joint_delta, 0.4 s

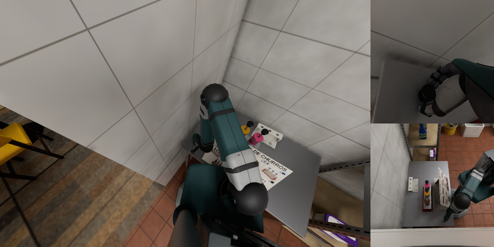R joints -29 66 131 -54 0, 374 195 25, 0 0 -100, 87 49 0, 43, tips 15 17 125, 24 75 126, 6 75 125. Torso joints 755. Base. Camera 5 189 931, 49 12 -86, 24 -97 0

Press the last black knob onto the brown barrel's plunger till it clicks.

R499500500500500475t500506500i500491500m500491500 B500500500
